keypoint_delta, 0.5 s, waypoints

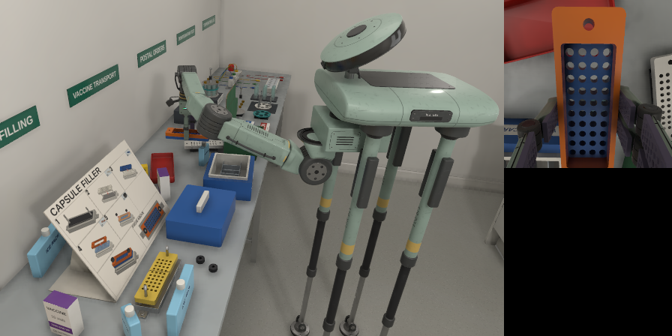R -227 666 1492, 0 100 0, 4 0 100, 55. Base. Camera 820, 3 48 88, 100 -6 0

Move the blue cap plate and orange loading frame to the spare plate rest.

R510511623512500512488500489
